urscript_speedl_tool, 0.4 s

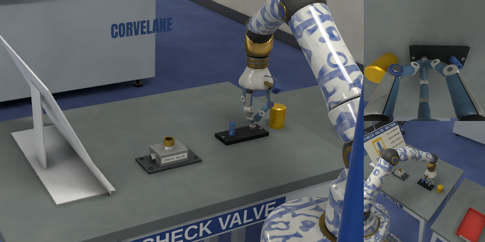R 217 683 1526, 1 100 0, -100 1 1, 4, tips 0 -10 146, 8 4 147, -10 5 146. Base. Camera 738, 1 42 91, 100 -3 0

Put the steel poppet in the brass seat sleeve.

speedl(in_tool([0.000, 0.000, -0.026, 0.00, 0.00, 0.00]), a=5)
rq_move(255)
set_thumb([0.000, 0.000, 0.000])
set_index([0.002, 0.000, 0.001])
set_middle([0.001, 0.002, 0.001])
set_base([0.000, 0.000, 0.000])
